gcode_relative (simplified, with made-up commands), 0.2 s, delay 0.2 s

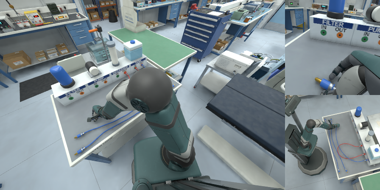R 334 463 17, -18 51 -84, 94 34 0, 17, tips 15 25 124, 15 69 126, 6 43 74. Base. Camera 15 165 632, 61 -7 -79, -12 -99 0

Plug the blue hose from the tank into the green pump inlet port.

G91 G1 X-0.2 Y-0.4 Z0.1 A0.0 B0.1 C0.2 S5.2
M100 (thumb) -0.9 2.7 0.0
M100 (index) 0.1 -4.9 0.1
